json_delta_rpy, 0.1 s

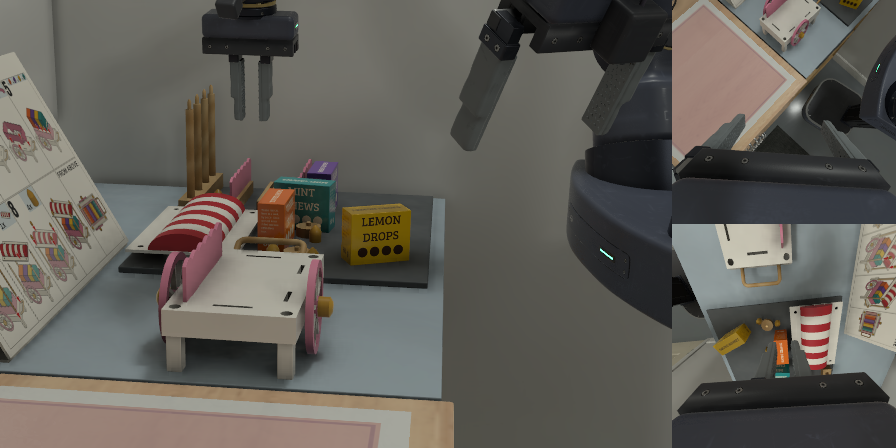R 556 -202 215, -1 -9 -100, 98 -18 0, 20. L 356 404 315, 22 -41 -88, -88 -47 0, 110. Base. Camera 546 1111 444, -7 -96 -28, -100 7 2

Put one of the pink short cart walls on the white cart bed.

{"right": {"position": {"x": -5.6, "y": -23.4, "z": -3.6}, "rotation": {"roll": -0.5, "pitch": 0.1, "yaw": 0.0}}}
